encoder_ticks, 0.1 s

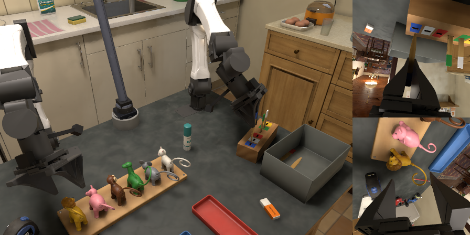R joints -10 -24 127 45 83 37, 324 -299 125, 53 3 -85, 59 71 39, 75. L joints 21 -14 125 28 119 29, 390 243 128, 71 25 -66, -33 94 1, 11. Camera 852 -360 637, -68 47 -56, 57 82 0
1938,1774,3496,2565,2997,2468,75,2286,1886,3473,2367,3406,2378,11

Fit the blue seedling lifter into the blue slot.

1938,1774,3496,2565,2997,2468,75,2287,1890,3488,2348,3407,2380,1
